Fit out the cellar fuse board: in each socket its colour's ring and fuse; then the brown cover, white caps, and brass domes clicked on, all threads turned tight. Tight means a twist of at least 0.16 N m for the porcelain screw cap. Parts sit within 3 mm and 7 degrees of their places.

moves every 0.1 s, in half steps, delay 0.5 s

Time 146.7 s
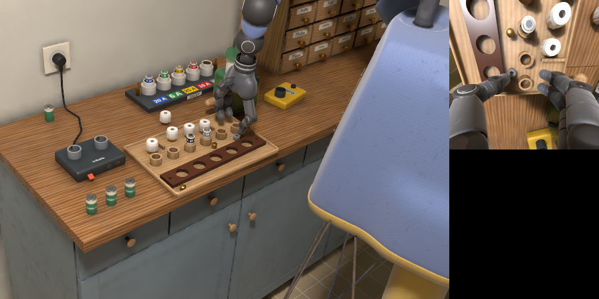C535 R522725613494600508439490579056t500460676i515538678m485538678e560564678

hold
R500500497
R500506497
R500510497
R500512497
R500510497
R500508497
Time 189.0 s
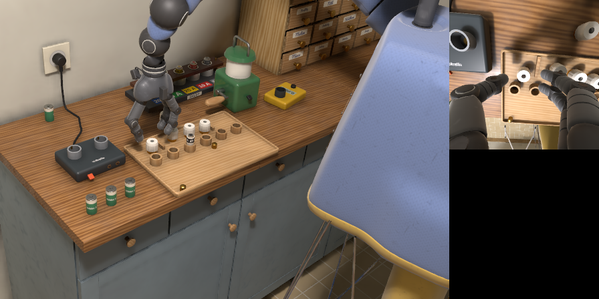C535 R466721583500600500573500568062t500457676i515541678m485541678e530579654

hold
hold
hold
R500500497t500508500i500492500m500492500
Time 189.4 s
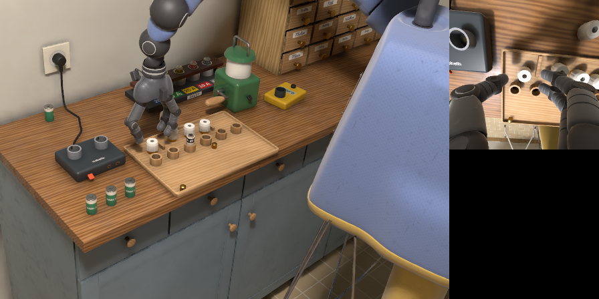C535 R466722583500600500573500569062t500457676i515541678m485541678e530580654

R500504497t500512500i500488500m500488500
R500510497t500511500i500488500m500488500
R499516496t500503500i500498500m500497500
R499518496t500510497i500492498m500492498
R500518497t500503500i500498500m500497500
R500516497t500511497i500491498m500491498
R500516497t500500501i500500501m500499501
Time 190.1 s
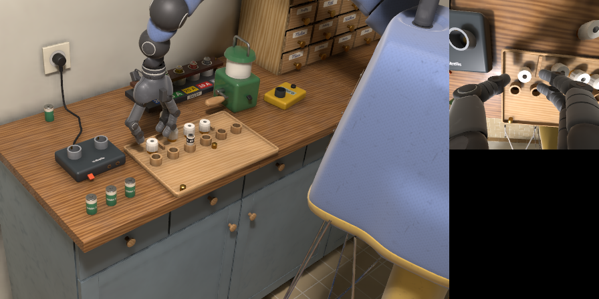C535 R466722583500600500573500569049t500464676i515535678m485535678e529580654

R500512497t500496502i500502501m500502501
R499508498m500505501
Rt500496501
Rm500501500
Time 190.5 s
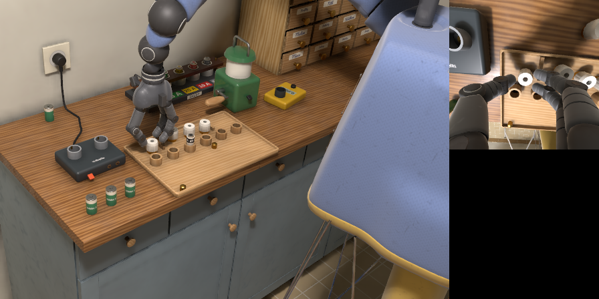C535 R465726583500600500573500569031t500473675i515527677m485527677e528583654

hold
hold
Rt500505500i500496500m500495500
hold
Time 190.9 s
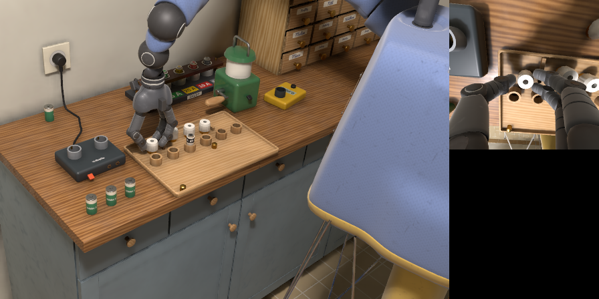C535 R465729583500600500573500569033t500472677i515527678m485527678e527585654

Rt500505500i500495500m500495500
Rt500505500i500495500m500495500
Rt500501500i500495500m500501500
Rt500503499i500499499m500498499
Rt500507497i500496498m500495498
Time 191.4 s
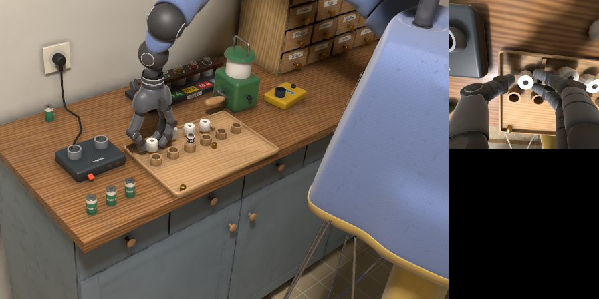C535 R465729583500600500573500569029t500474677i515525678m485525678e527585654

Rt500509497i500495498m500493498
R503490497
R503476497
R500450500i500494498m500493498
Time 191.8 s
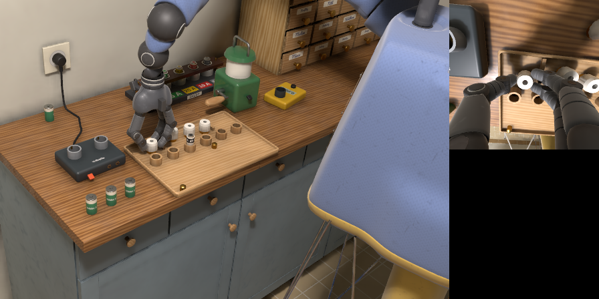C535 R465729583500600500573500569026t500475677i515523678m485524678e527585654

R499422506500498500500
R499410527500492500500e542442510
R496420555500484500500t500508497
R489444584500476500500t500510497i500493498m500492498
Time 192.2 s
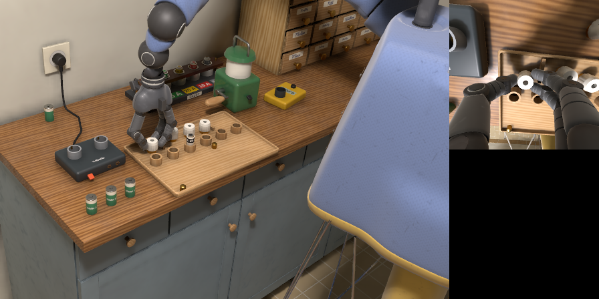C535 R465728583500600500573500568024t500476676i515523678m485523678e527585654

R485472611502466499500
R483490625502458499500t500511496i500492497m500491497
R482496626500450500500
R485496624500446500500e535486530
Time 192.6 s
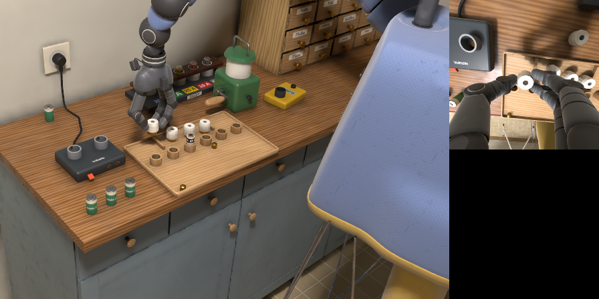C535 R465713587499600500570500571024t500476676i515523678m485523678e533576656

R485496626501444502500i500492498e531498534
R485494626503446500500e527526555
R485498626503452500500e523546566
R484500619501460502500e518536550
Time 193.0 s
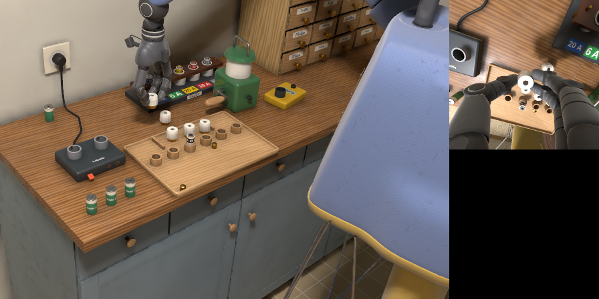C535 R462708611500600500549500587023t500477676i515523677m485523678e543570664

R487504601501470502500e513534541
R491504572503480500500e507536533
R495508538503488500500
R497506515503494500500
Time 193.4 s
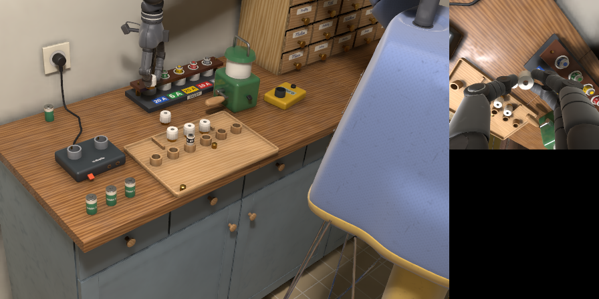C535 R458708637500600499512500599023t500477676i515523678m485523678e551570673

hold
R500498497
hold
hold
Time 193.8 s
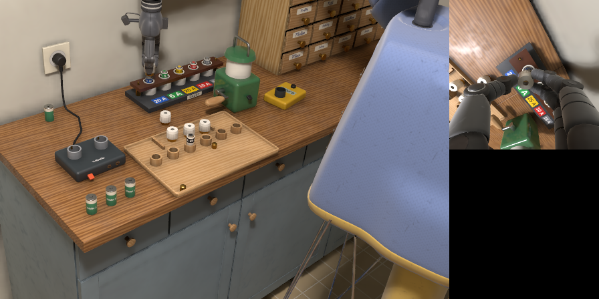C535 R456709657500600499492501600023t500477676i515523678m485523678e555577683

hold
hold
hold
hold
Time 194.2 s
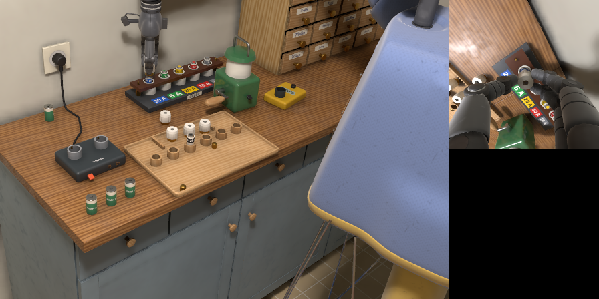C535 R455710658500600500491500600023t500477676i515523678m485523678e555578684

hold
R500498497
R500502497
R499506496
R499508496
R499508496
R499508496
R500506497
R500506497
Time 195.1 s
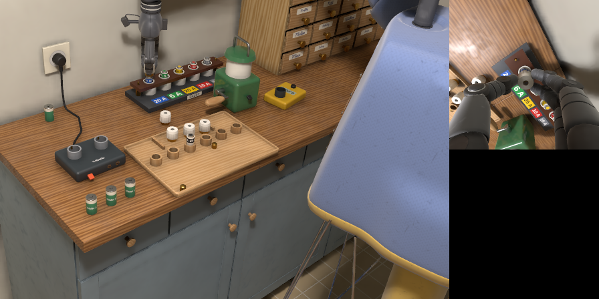C535 R455711658500600500491500600023t500477676i515523678m485523678e554578684

R500508497
R500508497
R500506497
R500504497
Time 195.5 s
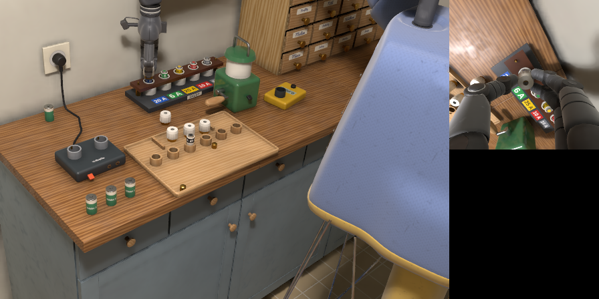C535 R455713658500600500491500600023t500477676i515523678m485523678e554580684

R500504497
R500504497
R500506497
R500496497
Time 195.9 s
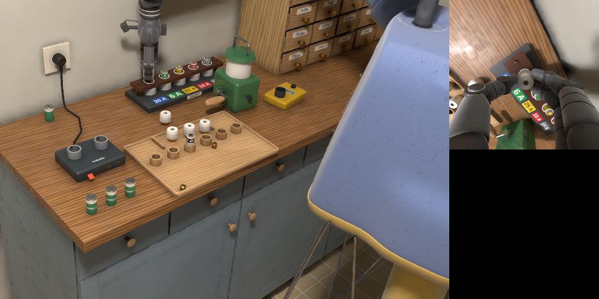C535 R455715658500600500491500600023t500477676i515522678m485523678e553581684

R500496497
hold
hold
hold
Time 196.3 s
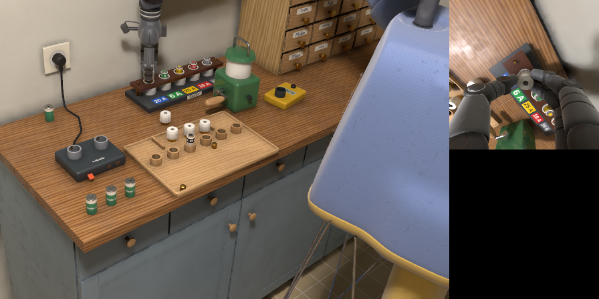C535 R455716658500600501491499600023t500477676i515522677m485523677e553581684

hold
R499498496500528500500t500514495i500489496m500487496
R497498497498558501500t500515494i500488496m500486496
R499498498498582501500
R499498498499598498500t500515494
R497498497499606498500
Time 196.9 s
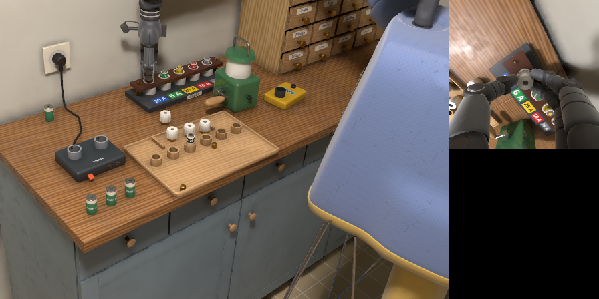C535 R455716658500600501491499600023t500477676i515522677m485523677e553581684

R497498497500606500500e497542521
R500498497500606500500
R500498497498606501500e500536518
R500498497498606501500
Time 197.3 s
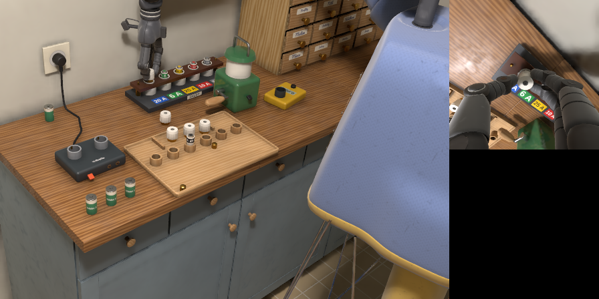C535 R455716658499600500526500597022t500477676i515521677m485522677e553585688

R500498497500604500500
R500498497500602500500
R502498496500602500500e499534514
R502498496500602500500
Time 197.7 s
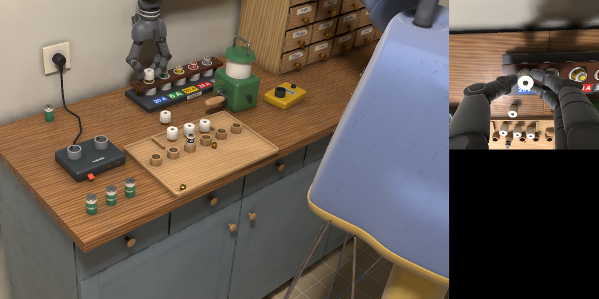C535 R454716659500600500585500552022t500477676i515521677m485523678e553593692

R502498496500602500500
R502498496500600500500
R502498496500600500500e498532510
R501498494500602500500
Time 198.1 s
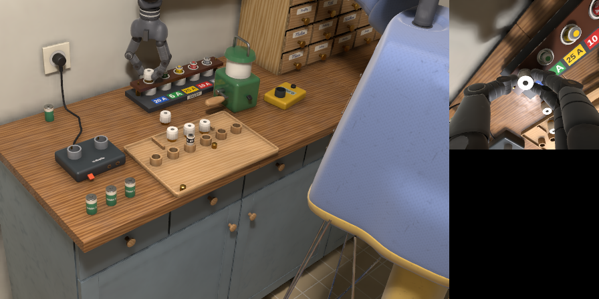C535 R455716659500600500596500470022t500477676i515521677m485522678e554601696

R501498494500602500500e498526507
R501498494500602500500
R501498494500598500500e495522504
R501498494500594500500e497496497
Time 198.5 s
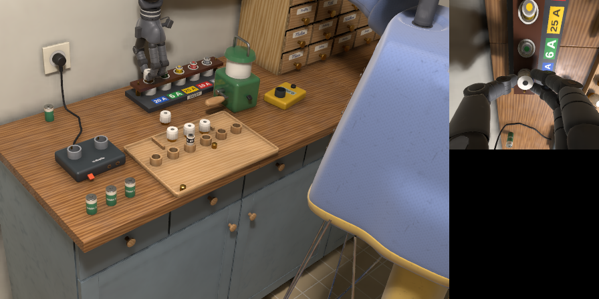C535 R455716659500600500551500414022t500477676i515521677m485522678e554608699

R501498494500592500500e500492497
R501498494500594500500
R501498494500598500500e498518504
R499498496500596500500e496494495
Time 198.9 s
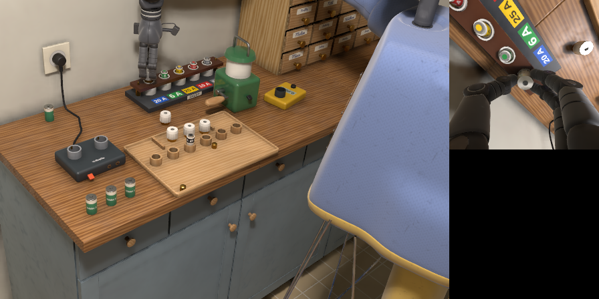C535 R455716659500600500489500401022t500477676i515521677m485522678e554611700

R498498494500592500500e496494495
R499498496500570500500
R499498496500536500500
hold
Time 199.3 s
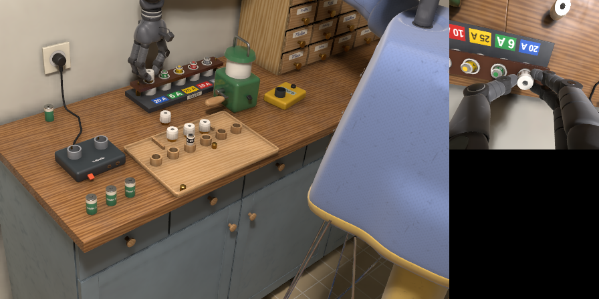C535 R456716659500600500429500430022t500477676i515521677m485522678e554612701

hold
R500494497500494500500t500513496i500493498m500491497e499490496
R500492497500484500500t500504499i500497499m500497499e500470490
R499490498500454500500t500499500i500501500m500501500e501456486
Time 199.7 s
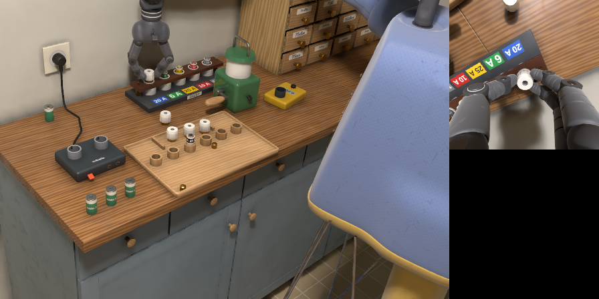C535 R456716658500600500401500485022t500476676i515520677m485522678e554611700

R499488498500426500500t500498500i500502500m500502500e497462484
R499486498501408502500e500468487
R500488500501402502500e500470487
R500490500500400500500t500501499
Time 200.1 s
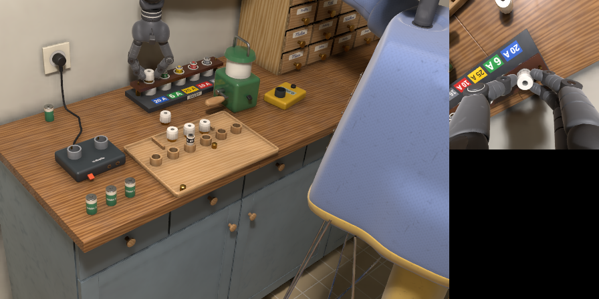C535 R456716658500600500401500488023t500476676i515521677m485522678e554609700

R499492498500400500500
R497494497501398502500i500502500m500501500e496474485
R500496497501396502500t500499500
R500496497501394502500i500502500m500501500
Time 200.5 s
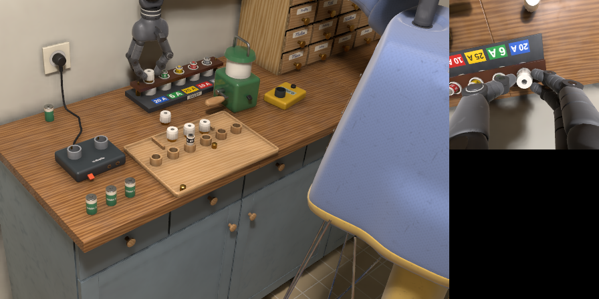C535 R455714659500600500421500438028t500473677i515523677m485524678e555600697

R500498497500398500500t500499501
R497496497503404500500
R499498496501410502500m500501500
R499498496501406502500
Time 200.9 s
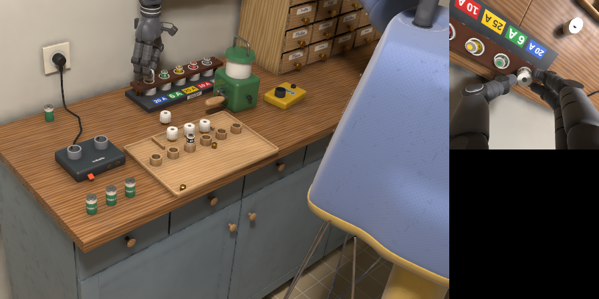C535 R455714659500600500473500404027t500474676i515523677m485524678e554596695

R500496497500400500500i500501501
R501496494500396500500
R501498494501396502500e493470472
R499496496501396502500
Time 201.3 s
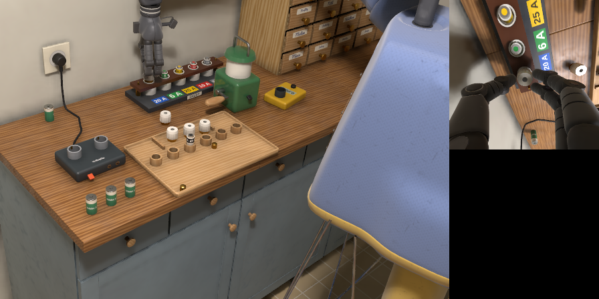C535 R455714659500600500545500411030t500473677i515525677m485525678e554590691

R501496494501394502500
R502496496501392502500e492466468
R502498496500392500500
R502496496500392500500
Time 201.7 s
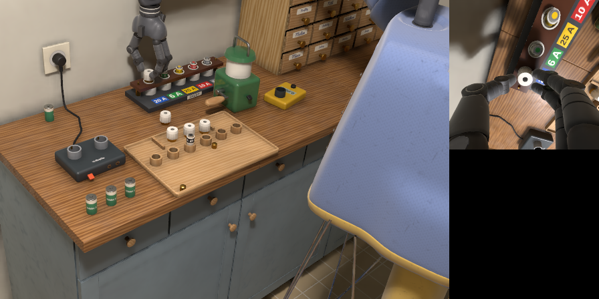C535 R454714659500600500596500471031t500473677i515526678m485526678e553583686

R502500496501390502500
R502502496501390502500
R503504497501392502500e486472457
R503506497500392500500
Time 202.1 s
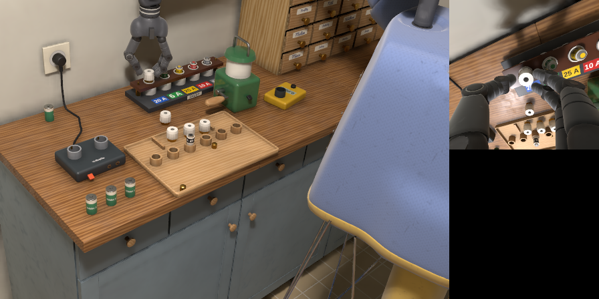C535 R454714658500600500593500537031t500473677i515526678m485526678e553577681

R503504497500408500500
R502500496501448502500
R502498499501482502500
R500498497500498500500
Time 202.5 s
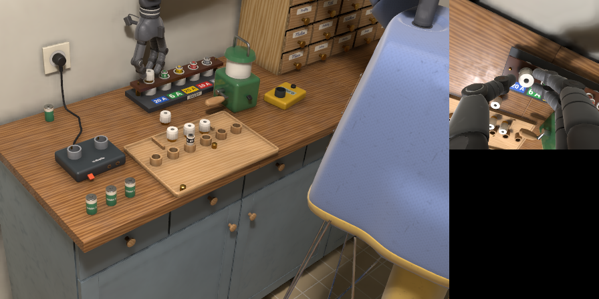C535 R455714658500600500530500595031t500473677i515526678m485526678e551567671

hold
hold
hold
R500496497500506500500t500503500i500497500m500498500
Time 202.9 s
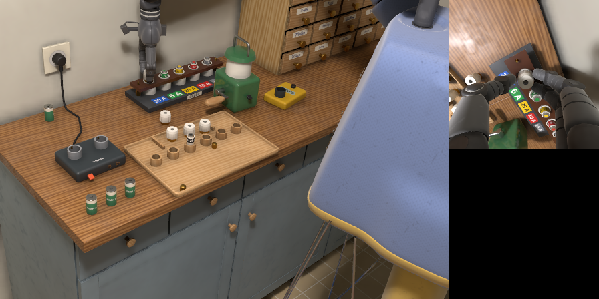C535 R455716658500600500479500598031t500473677i515526678m485526678e550564666

R500496497500516500500t500505500i500494500m500495500e499520521
R500498497500532500500t500505500
R502498499500550500500t500505500i500499500m500501500
R500498497500576500500t500504499i500496499m500497499
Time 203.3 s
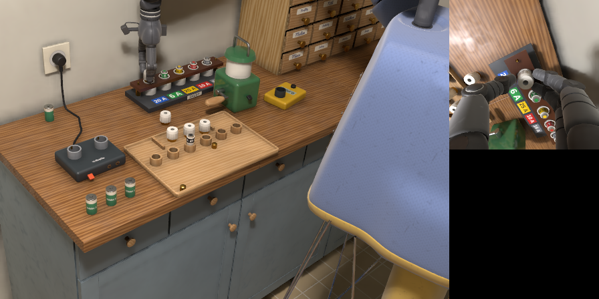C535 R455716658500600500478500598031t500473677i515526678m485526678e550564666

R500500497500598500500t500511496i500491497m500491497
R499500498500608500500t500516493i500486495m500485495
R500498497500608500500t500517493i500485494m500485495
R500498497499608498500t500517493i500485495m500485495e498542533
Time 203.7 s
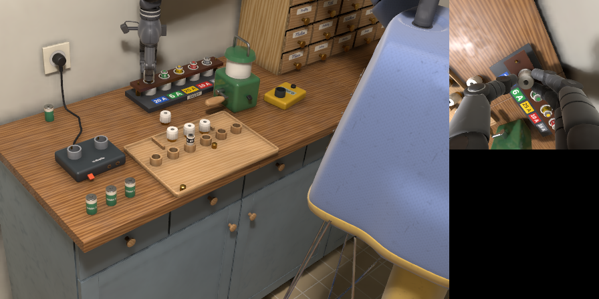C535 R455716658500600500490500599026t500476677i515523679m485525679e550566669

R500498497499606498500
R502498496500606500500
R502498496500606500500
R502498496499606498500e497542525
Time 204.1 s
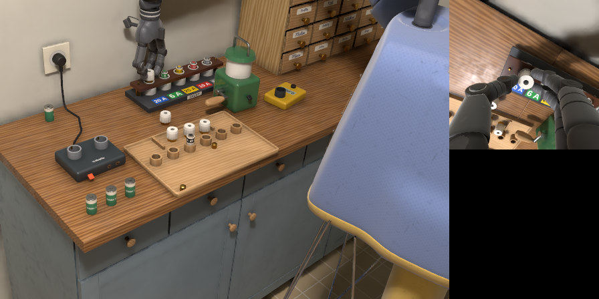C535 R454716658499600500551500586023t500478677i515522678m485525678e552573677

R502498496499606498500
R501498494500606500500
R502498493500606500500e498542523
R502498493500606500500
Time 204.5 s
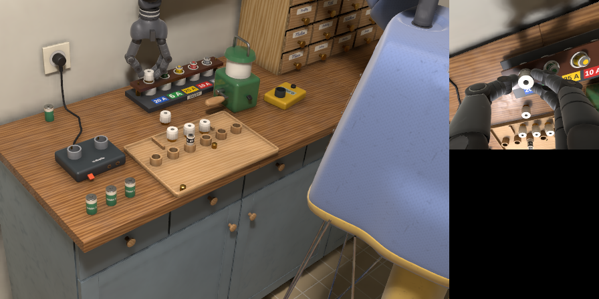C535 R454716659500600500597500526022t500478676i515522678m485524678e553581684

R501498494499604498500
R501498494497602500500e497540518
R499498493498602501500
R499498493500602500500
